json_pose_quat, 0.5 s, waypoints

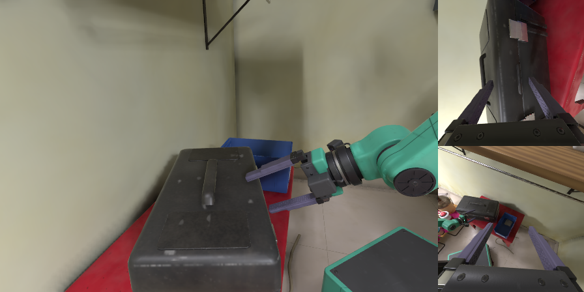R 407 0 1089, 30 67 -68, 92 -39 2, 80. L 210 420 584, 65 58 -50, -24 -46 -85, 80. Camera -120 664 847, 85 -39 -36, -43 -90 -5
{"right": {"position": [0.407, 0.000, 1.089], "rotation": [0.212, -0.761, -0.512, -0.337], "gripper": 0.080}, "left": {"position": [0.210, 0.420, 0.584], "rotation": [0.437, -0.820, 0.278, -0.246], "gripper": 0.080}}

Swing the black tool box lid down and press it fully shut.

{"left": {"position": [0.210, 0.420, 0.581], "rotation": [0.436, -0.820, 0.278, -0.245]}}
